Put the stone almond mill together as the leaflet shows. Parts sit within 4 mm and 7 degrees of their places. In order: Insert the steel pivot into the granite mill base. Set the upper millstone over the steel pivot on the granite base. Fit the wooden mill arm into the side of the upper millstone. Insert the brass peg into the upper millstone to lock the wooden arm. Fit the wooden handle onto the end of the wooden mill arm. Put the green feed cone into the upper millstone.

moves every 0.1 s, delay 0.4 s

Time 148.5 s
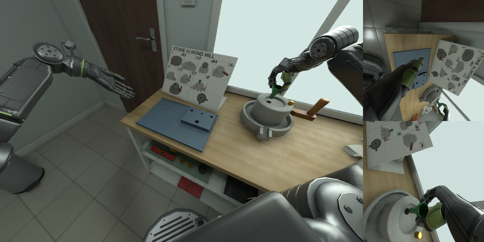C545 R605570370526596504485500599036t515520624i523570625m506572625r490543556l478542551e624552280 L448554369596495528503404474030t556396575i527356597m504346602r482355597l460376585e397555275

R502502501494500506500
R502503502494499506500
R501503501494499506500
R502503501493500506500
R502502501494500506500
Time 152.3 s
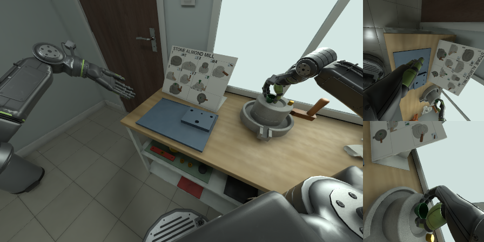C545 R604583370529596503485501599040t515518624i524571624m506574625r490543556l478542551e625552277 L448554369596495528503404473030t556396575i527356597m504346602r482355597l460376585e397555275

Ri501505500r500501504l500501503
hold
Ri501502500
R500493499i501501500r500500502l500500501
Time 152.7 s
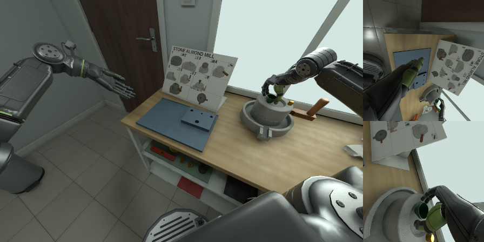C545 R604582370529596503485501599055t515512624i523582625m506582625r490540561l479539555e625552277 L448554369596495528503404473030t556396575i527356597m504346602r482355597l460376585e397555275

R500483499i501500500r500499501
R500472497i500497500
R501465493i500496500l501499501
R503466488
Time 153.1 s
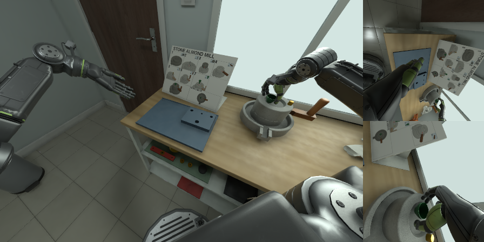C545 R604582370529596503485501599057t515512624i523585625m506582625r490541565l478540558e625552277 L448554369596495528503404473030t556396575i527356597m504346602r482355597l460376585e397555275

R505471483
R507476481
R507480481
R505485484
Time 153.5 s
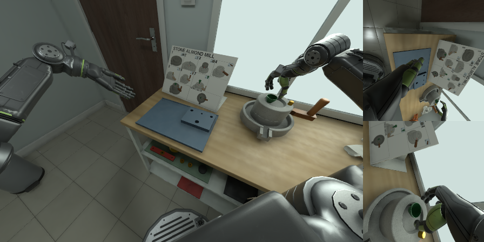C545 R605572369529596503485501599056t515512624i524583625m506582625r490540566l478540559e624552279 L448554369596495528503404474030t556396575i527356597m504346602r482355597l460376585e397555275

R503489487
R502492491
hold
R500498498
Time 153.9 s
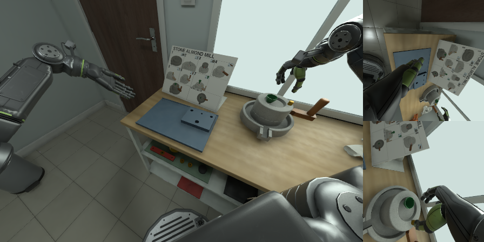C545 R607563363529596503485501599055t515512624i524582625m506582625r490540566l479539559e625552276 L448554369596495528503404473030t556396575i527356597m504346602r482355597l460376585e397555275

hold
hold
hold
hold
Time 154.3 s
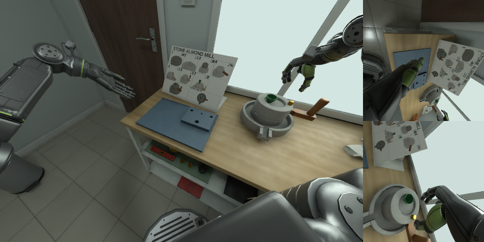C545 R609559358529596503484501599055t515512624i524582625m506582625r490540566l479539559e625552275 L448554369596495528503404473030t556396575i527356597m504346602r482355597l460376585e397555275

hold
hold
hold
hold
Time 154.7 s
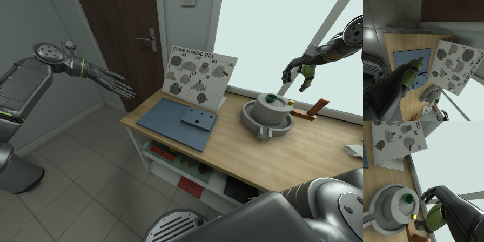C545 R609559358529596503485501599055t515512624i524582625m506582625r490540566l479539559e625552275 L448554369596495528503404474030t556396575i527356597m504346602r482355597l460376585e397555275

hold
hold
hold
hold
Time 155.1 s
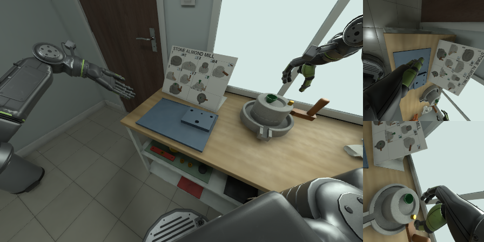C545 R609559358529596503485501599055t515512624i524582625m506582625r490540566l479539559e625552275 L448554369596495528503404473030t556396575i527356597m504346602r482355597l460376585e397555275

done
